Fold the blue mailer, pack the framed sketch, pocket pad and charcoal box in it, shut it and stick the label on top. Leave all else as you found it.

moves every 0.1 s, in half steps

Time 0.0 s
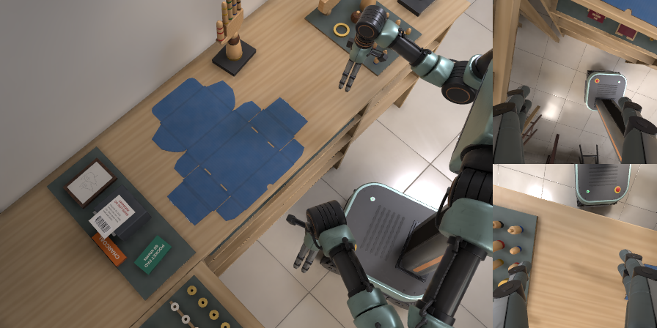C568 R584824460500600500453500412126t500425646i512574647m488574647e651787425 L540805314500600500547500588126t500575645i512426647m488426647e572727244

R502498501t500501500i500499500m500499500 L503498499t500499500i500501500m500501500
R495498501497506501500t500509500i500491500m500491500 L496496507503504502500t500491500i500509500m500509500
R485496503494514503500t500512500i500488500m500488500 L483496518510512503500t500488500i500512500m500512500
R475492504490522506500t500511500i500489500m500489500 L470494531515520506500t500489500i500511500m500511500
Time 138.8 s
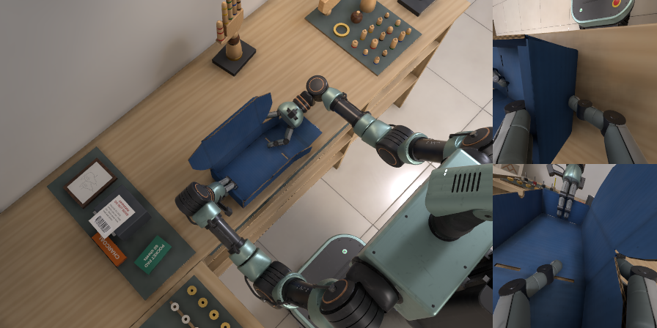C568 R511845408427534441432464564048t500473644i512542647m488535647e606810385 L480847361533588535438548438005t500499641i512477645m488476645e515813287

L506526506t500487492i500513496m500514496
L506530506
Rt500493502 L508532507
L508532507
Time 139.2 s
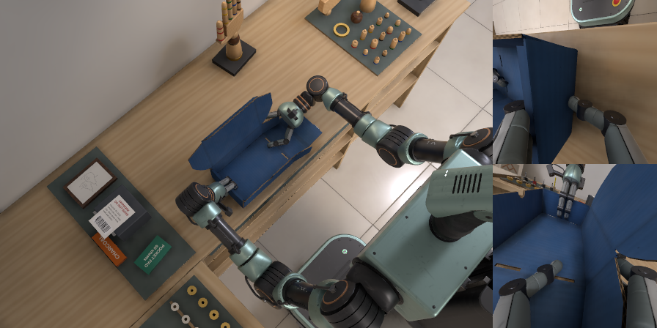C568 R511845408427534441432463563048t500473643i512542647m488535647e606810385 L480847361533588535438548438005t500498640i512477644m488476644e516813288

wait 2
L508520507t500493497i500507499m500507499
L509508505t500500501i500501500m500501500
L508496507t500501500i500498500m500499500
L508486507t500502500i500497500m500497500
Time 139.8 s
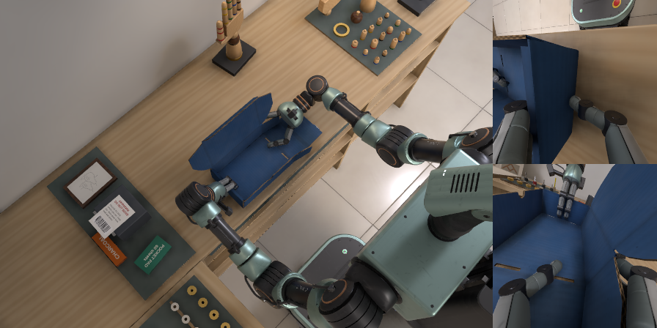C568 R511845408427534441432464563048t500473643i512541647m488535647e606810385 L480846361533588535439548437008t500501641i512476644m488476645e516813288

R500526500504502500500 L508476507t500502499i500496500m500496500
L506470506504502498500t500496498i500501500m500500499
L501464503514500492500t500507500i500495501m500495501
L497462501525496485500t500518501i500496501m500496501
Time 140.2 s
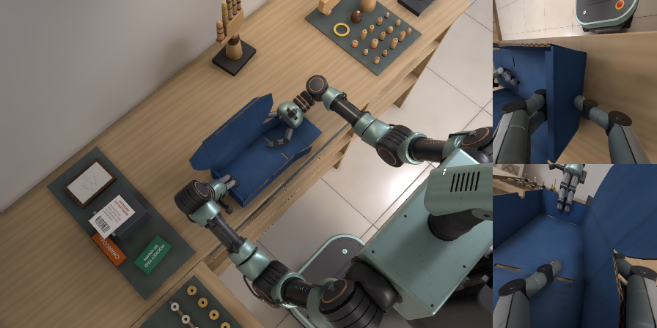C568 R511845408427533441432464564048t500473643i512541647m488535647e606810385 L481841362536585538440552440017t500508643i512474645m488473644e514813286

Rm500501500 L497462498532496482500t500522501i500497502m500497502
L494462494529496482500t500516501i500501501m500502501
L492450490522496487500t500506501i500504501m500504501
L491440492511498493500t500500501i500504500m500505500
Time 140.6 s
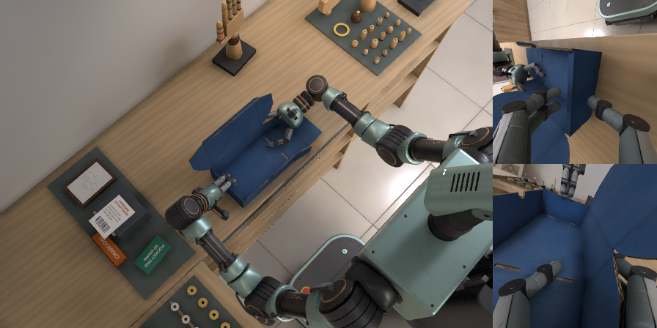C568 R511845408427534441432464564048t500473643i512541647m488535647e606810385 L480831361543571555449570450039t500528644i512472646m488472646e509812276

L493458496506500497500m500503500
hold
hold
hold
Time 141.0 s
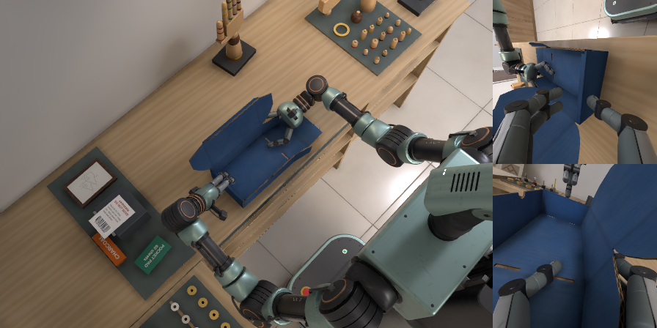C568 R511845408427534441432464564048t500473643i512541647m488535647e606810385 L479825360544569557449572452035t500527645i512474646m488475646e507811275

L499502497512504507500
L501502494525510513500
L502504492530512516500
L501504494532512517500
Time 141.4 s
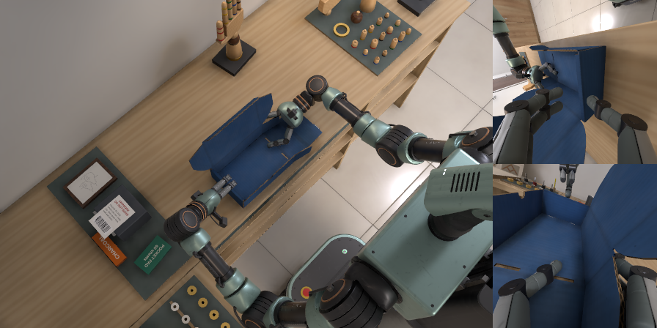C568 R511845408427534441432464564048t500473643i512541647m488535647e606810385 L480826359542563566440573469035t500527645i512474646m488475646e508812268

L501504494532512517500
L500504493532512517500
L500506493530510516500
L497504494529510517500
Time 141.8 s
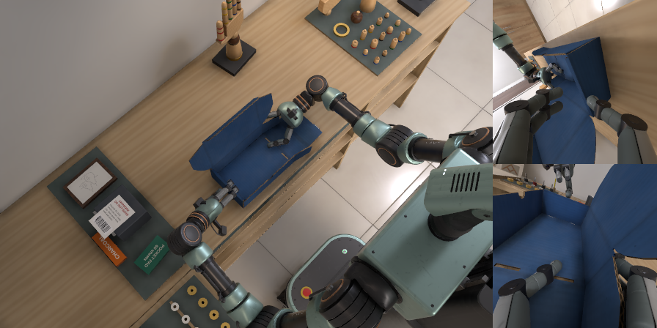C568 R511845408427534441432464564048t500473643i512541647m488535647e606810385 L480826357541551576429570491035t500527645i512474646m488475646e510813259

L480498491524508514500
L457490486515506509500
L435484485508504502500
L418482489503502502500
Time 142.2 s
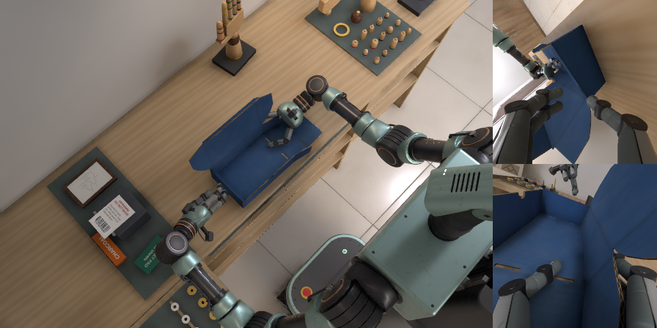C568 R511845408427534441432464564048t500473643i512541647m488535647e606810385 L470823354541545579425566501035t500527645i512474646m488475646e505809255

L413484497503500502500
L412488508503500502500
L420494529503500502500
L431504550502500504500
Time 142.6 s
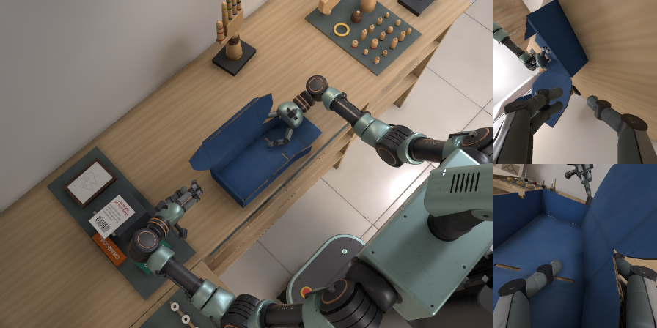C568 R511845408427534441432464564048t500473643i512541647m488535647e606810385 L452821358541543580424565504035t500527645i512474646m488475646e495803265

L437512563504500505500
L447518566505502503500
L484520563508506502500
L522516557510510499500
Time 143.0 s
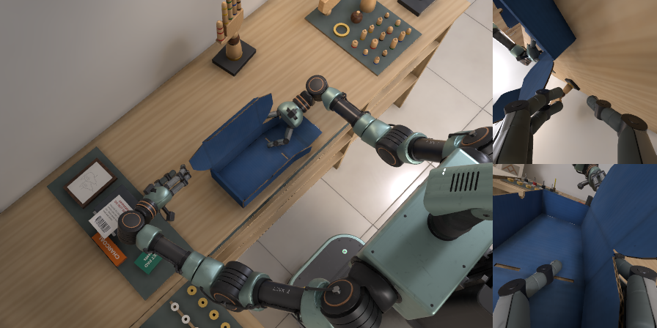C568 R511845408427534441432464564048t500472643i512540647m488535647e606810385 L446824371543539581423563511035t500527645i512475646m488475646e489794284

L544508519501510494500
L552494482493510489500
L559492463484506488500
R501526498 L564492463476502486500i500498501
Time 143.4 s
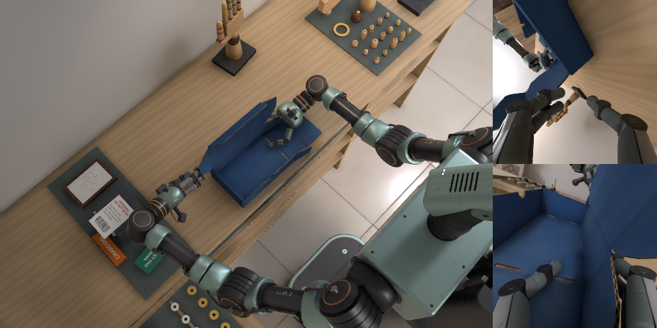C568 R511845408427534441432464563047t500473643i512539647m488535647e606810385 L457823367551541576428569510032t500527645i512478645m488476646e493799281

L566492479471496485500
L569492497469494486500i500495502
L563490523469492486500i500492502
L552488542469490489500i500492502
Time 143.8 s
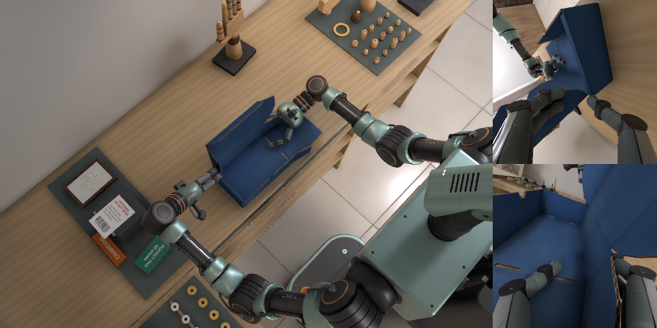C568 R511845408427534441432464563047t500473643i512539647m488535647e606810385 L471821368552553568436576490033t500527645i512475647m488477646e500806278

L523490539473490491500
L494496522475490492500i500500499m500496502
L467500490481492493500i500502499m500494502
L450504459489496496500m500495502
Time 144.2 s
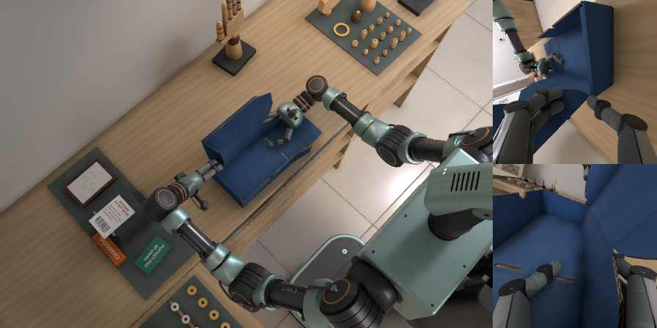C568 R511845408427533441432464564047t500473643i512540647m488535647e606810385 L469820369550560562441576474035t500527645i512474646m488475647e500804285

L470504445489496498500i500501500m500496501
L510502448489496498500m500499500
L549502460489496498500m500501499
L572502473492498498500
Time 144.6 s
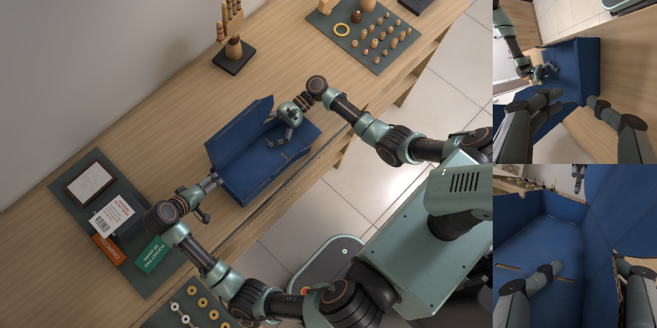C568 R511845408427534441432464564047t500473643i512540647m488535647e606810385 L473821358549564559442575467035t500527645i512475646m488474647e500806275

L578502497494498499500m500501500
L577502522491498499500
L572502547491498499500
L566506562494500499500
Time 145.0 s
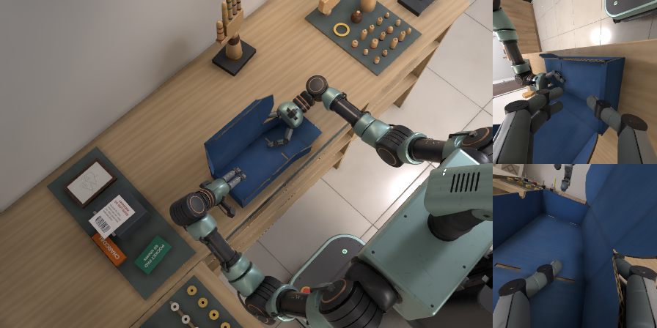C568 R511845408427534441432464564047t500473643i512540647m488535647e606810385 L488821362548567557443573462035t500527645i512475646m488475647e510813278

L558518562491500499500
L553530557488500500500
L541550545490500501500
L529570533490502501500
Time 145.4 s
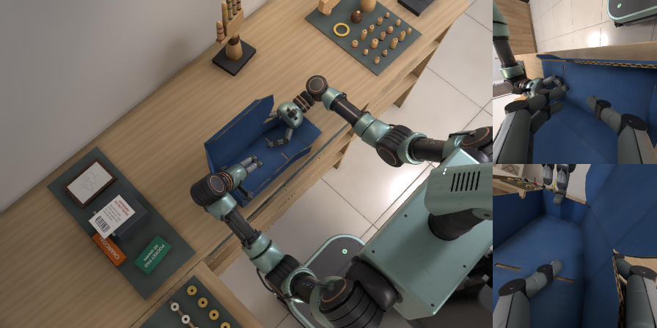C568 R511845408427533441432464564047t500473643i512540647m488535647e606810385 L500830375548571551443570457035t500526645i512475646m488475647e523815292

L517570519490504501500
L509562512490504501500
L504556509490504501500
L503552506493504500500
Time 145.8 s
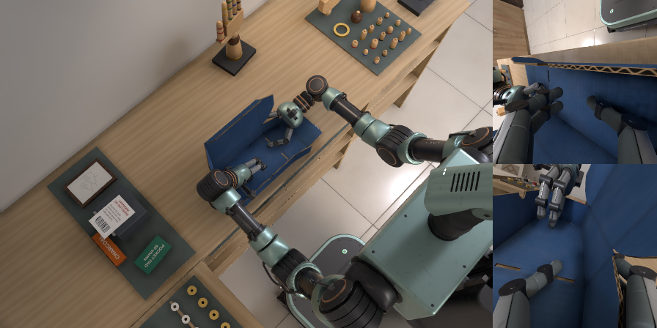C568 R511845408427534441432464564047t500473643i512540647m488535647e606810385 L503843377549575544441566454032t500524644i512475646m488475647e528815296

L500532504496502500500
L502522501
Lt500510504
Lt500512505
Lt500514505
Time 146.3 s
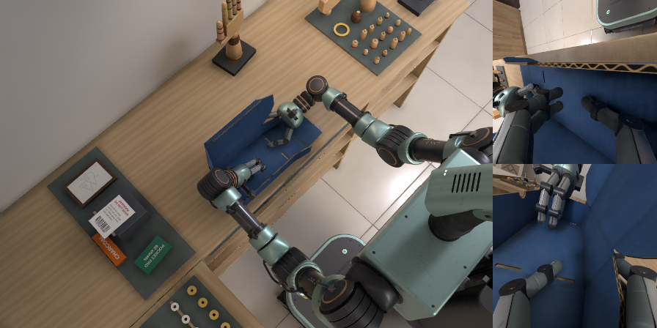C568 R511845408427534441432464564047t500473643i512541647m488535647e606810385 L502844377548576543440565453025t500517642i512475646m488475647e528814297

L502518501t500516505
R500522500 L503522502t500518505
R500502500 L503526502t500520506
R502480504504502498500 L503530502t500522506
R522470522498508492500t500492502 Lt500524506
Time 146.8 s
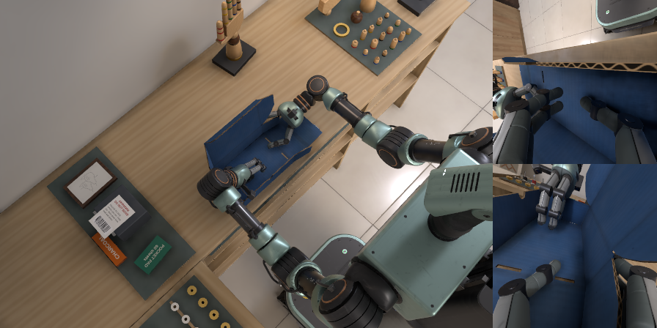C568 R511843408427536442432464564052t500469645i512541647m488535647e607811384 L502845377548577542440564453024t500516642i512475646m488475647e528814297

R543472549492514482500t500495501i500496500 L503528502t500528507
R557482561489518475500t500496500i500496500 Lt500530507
R556486566487520474500t500498500i500495500 Lt500532507
R548490563488518477500i500497500 Lt500534506
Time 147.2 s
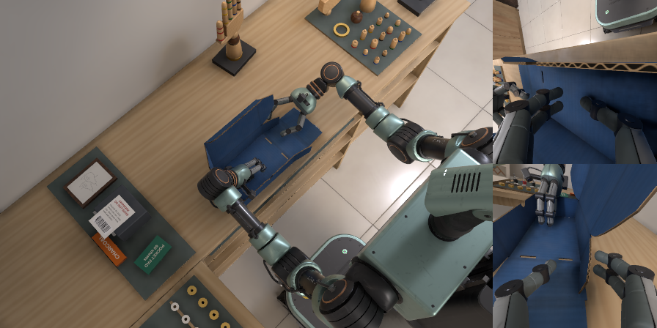C568 R522839420426544448436480574055t500463646i512537647m488535647e616811389 L502844377548577542439564452025t500516642i512475646m488475647e528814297

R538490562489514479500t500503500i500497500m500498500 Lt500536506
R511496555493508489500 Lt500537506
R484504551498504496500i500497500m500498500 Lt500538505
R466508550t500502500m500498500 Lt500538505
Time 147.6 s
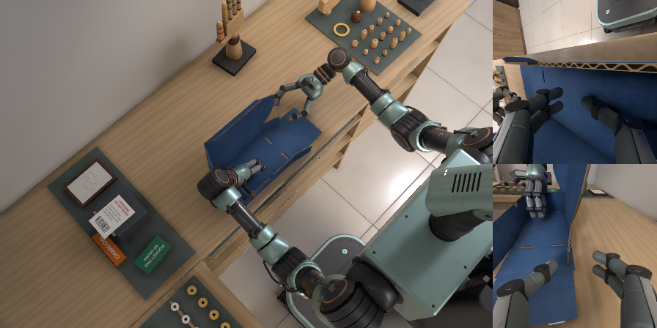C568 R526837432427548451440490580051t500466646i512534647m488534647e616806397 L502844377548577543440564453026t500518643i512475646m488475647e528814297

R461508542503498499500t500506499i500495499m500495499 Lt500539505
R450506517t500502500i500499500m500499500 Lt500540504
R440504488501498498500t500506499i500495499m500496499 Lt500541504
R453502461498496499500t500499500i500499500m500499500 Lt500541504
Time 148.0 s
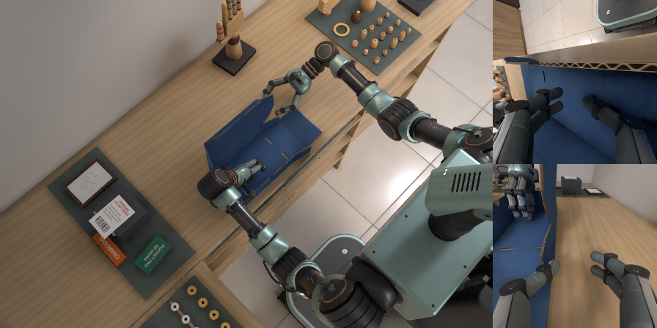C568 R516838435428548450439489579044t500470645i512531647m488531646e604799401 L502844378549576543440565453027t500519643i512475646m488475647e528814297

R479502446497496501500t500499500 Lt500542504
R500504437495498501500
R507504432494502503500t500501500i500499500m500498500 Lt500543503
R495502437495504501500t500502500i500498500
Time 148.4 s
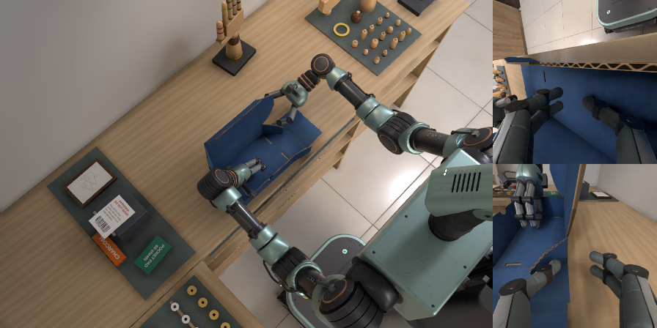C568 R515838422428546448438491578041t500471645i512529646m488530646e608807392 L502844378549576543440565453027t500519643i512475646m488475647e528814297

R476502446496506502500t500505499i500495499m500496499 Lt500543503
R469502463t500508499i500492499m500493499 Lt500543503
R472504477497504501500
R478504490497504501500t500507499i500493499m500494499
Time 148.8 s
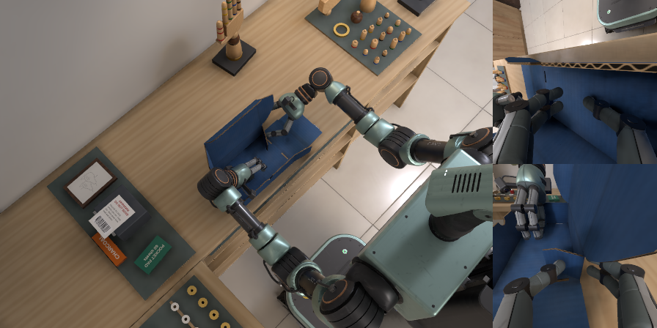C568 R510838413426544450441491580028t500478644i512523646m488524645e607811384 L503844378549576543440565453028t500520643i512475646m488475647e528814297

R483504493499504502500m500495499
R487504495t500501500i500499500m500498500
R488504497500502500500t500501501i500499501m500498501
R488504497t500500501
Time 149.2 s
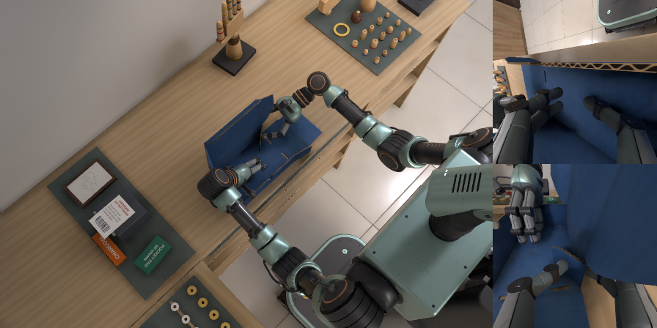C568 R508838411424543452443491582021t500482643i512520645m488520645e607812382 L503844378549576543440565453029t500520643i512475646m488475647e528814297

R488504497500502500500t500501500i500498500
R488504497500504500500t500502500i500497500m500498500
R489504498m500498500
R489504498500502500500t500502500i500498500m500498500
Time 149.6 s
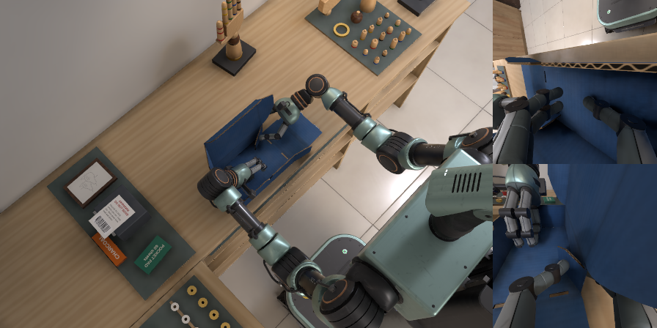C568 R506839410423543453444491583017t500484644i512517646m488518646e606812381 L503844378549576543440565453029t500520643i512475646m488475647e528814297

R488502500502502501500t500502500i500498500m500498500
Ri500498500m500498500
R495504501t500502500m500498500
R496504502i500498500m500498500
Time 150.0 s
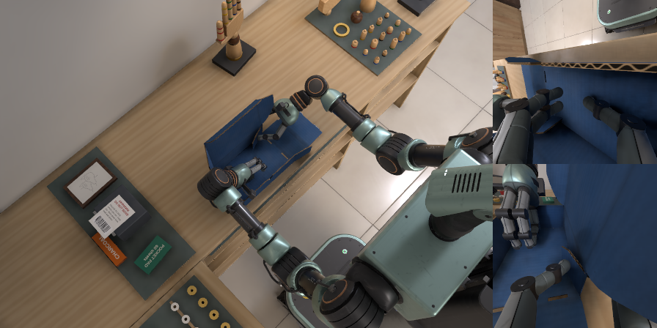C568 R505839410422543454445490583013t500485644i512515646m488516646e606812380 L503844378549576543440565453029t500520643i512475646m488475647e528814297

Rt500502500m500498500
R500502507499500497500t500502500i500498500m500498500
R506502510
R507502511t500500501i500499500m500501500
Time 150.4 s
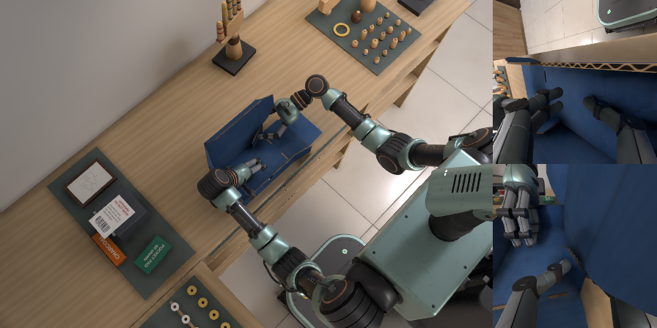C568 R506838410423544454445490583011t500486644i512515646m488514646e606812381 L503844378549576543440565453028t500520643i512475646m488475647e528814297

R509502512t500496501i500502500m500503501
R510502515501500498500t500492501i500506500m500506501
R510502515t500495500i500504500m500504500
R508502514t500492500i500507500m500507500
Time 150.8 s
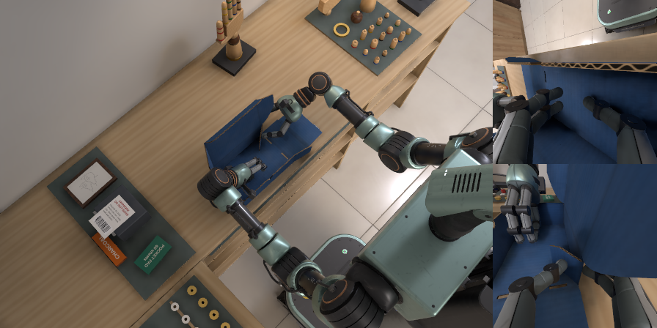C568 R509838413423545454445490583022t500479645i512519646m488519646e608812382 L503844378549576543440565453029t500520643i512475646m488475647e528814297

R510504515t500495500i500504500m500504500
R510504518501500498500t500491500i500507500m500506500
R510502518i500504500
R514500520501500498500t500495500i500506500m500505500
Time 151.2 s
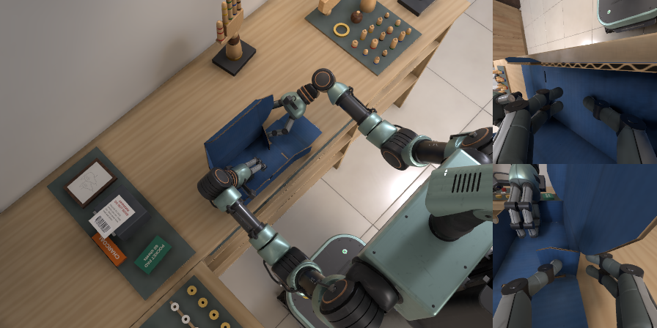C568 R512838416423545455445490583037t500471645i512525646m488525646e610812384 L503844378549576543440565453029t500520643i512475646m488475647e528814297

R522502525t500498500i500505500m500505500
R545502526501502498500
R568500522501502498500m500503500
R580500510501500498500
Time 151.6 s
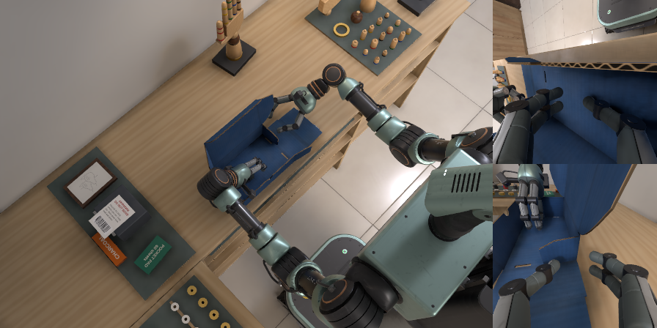C568 R522838420423547456446489583043t500469645i512529646m488529646e619813387 L503844378549576543440565453028t500520643i512475646m488475647e528814297

R579502496501500498500
R573502476501500498500
R568504456501500498500
R560506445
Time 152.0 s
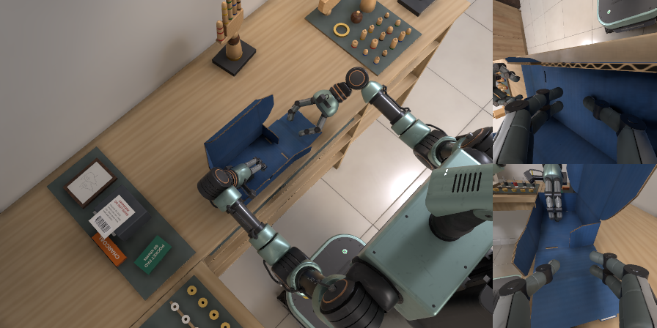C568 R539838415424548457446489583044t500469645i512530646m488530646e637816383 L503844378549576543440565453029t500521643i512475646m488475647e528814297

R556510440500500500500
R554512439
R553514438501500498500
R552514440
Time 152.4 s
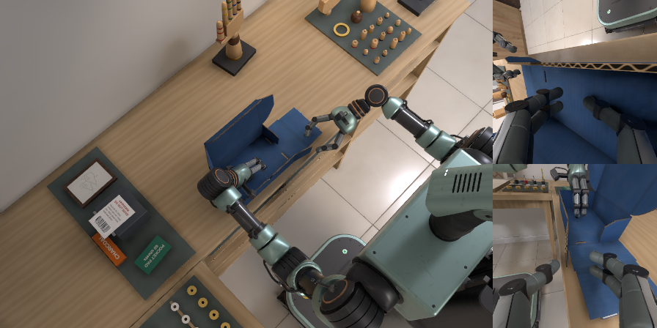C568 R552840401424549458446488583044t500469645i512530646m488530646e656816374 L503844378549576543440565453029t500521643i512475646m488475647e528814297

R549514441502500501500
R526512441503500499500
R495508441503500499500
R460504465504500498500
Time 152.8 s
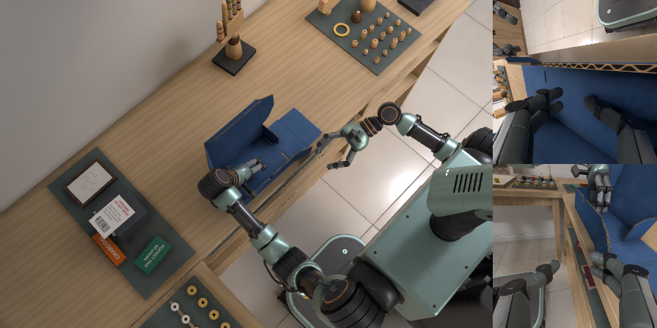C568 R558841388423550459447486583044t500469645i512530646m488530646e666814364 L503844378549576543440565453029t500521643i512475646m488475647e527814297

R441502490
R434498521500496496500
R440500543499494495500
R461500535
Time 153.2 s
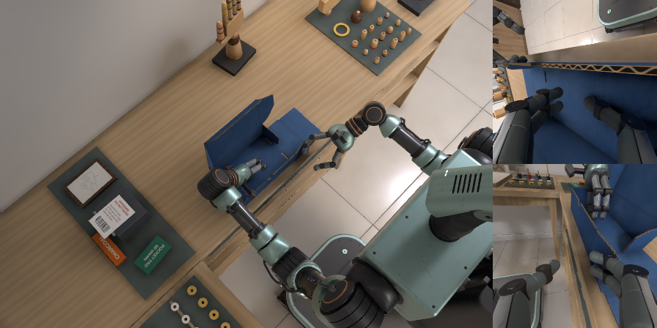C568 R547841390425552458445486582043t500469645i512529646m488530646e649820363 L503844378549576543440565453029t500521643i512475646m488475647e528814297

R483502518
hold
Ri500502500
hold
Ri500503501
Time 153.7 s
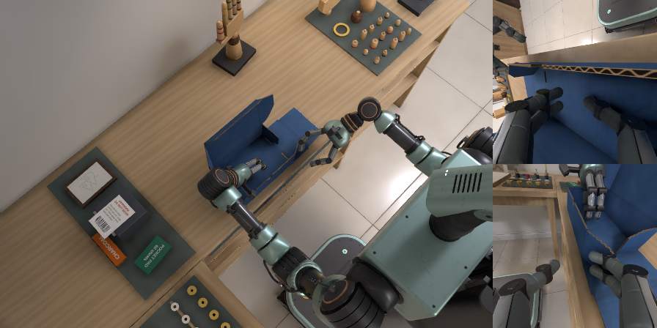C568 R545841392426552458444486582043t500469645i512529646m488530646e647821364 L503844378549576543440565453029t500521643i512475646m488475647e528814297

R494502503
R491504507
R490506508
hold
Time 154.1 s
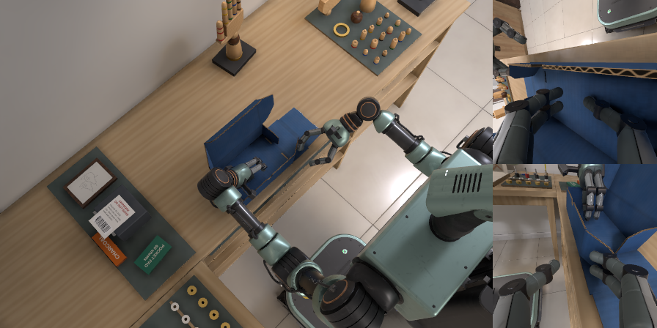C568 R545841392426552458444486582044t500469645i512530647m488530646e646821365 L503844378549576543440565453029t500521643i512475646m488475647e528814297

Ri500502500
hold
hold
R468502507498496496500
R441500509496494495500t500503500i500499500m500497500
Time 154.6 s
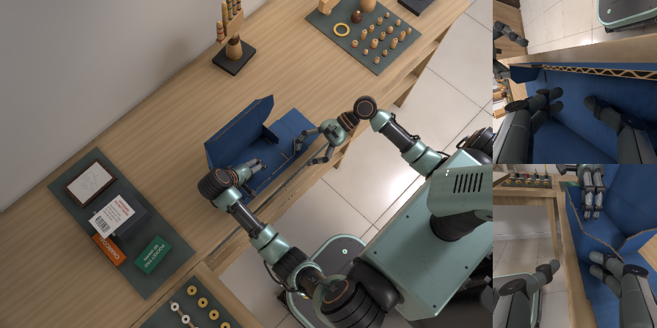C568 R541841393427552456443488581043t500469645i512529646m488530646e643821365 L503844378548576543440565453029t500521643i512475646m488475647e528814297

R435498496i500497500m500498500
R446500482497498498500t500507498i500496499m500495499
R462502478t500511497i500493498m500492498
R475502483t500507498i500494499m500494499
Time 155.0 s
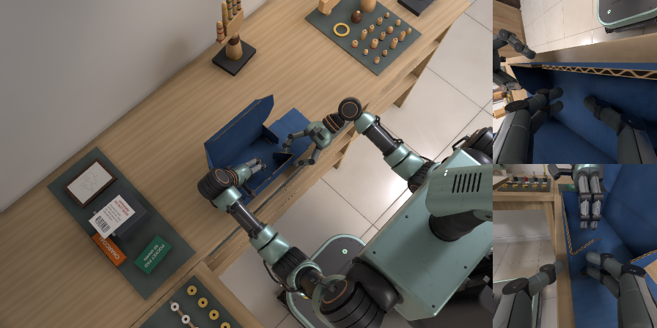C568 R532841389428552454441490580028t500478643i512523645m488524645e630822362 L503844378549576543440565453029t500521643i512475646m488475647e528814297

R484502488t500501500i500498500m500499500
R487502490m500501501
R488502493t500501501i500498501m500499501
R488502493500502500500m500498500
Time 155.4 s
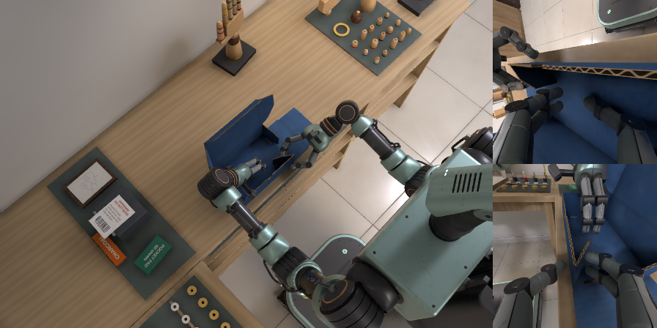C568 R530841387428552454442490581027t500478644i512522646m488523646e627822359 L503844378549576543440565453029t500521643i512475646m488475647e528814297

R490502494t500503500i500497500m500497500
R492504493t500504499i500495499m500496499
R494504494t500505499i500495499m500495499
R493502496497502501500t500503499
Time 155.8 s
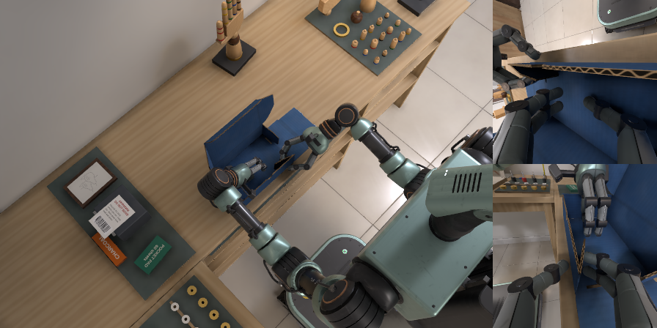C568 R529841385427552455442489581018t500483643i512519645m488518645e626823356 L503844378549576543440565453029t500521643i512475646m488475647e528814297

R493502496t500504499i500495499m500496499
R496504495500502500500t500504499i500495499m500497499
R497504498t500505499i500494499m500495499
Rt500505499i500494499
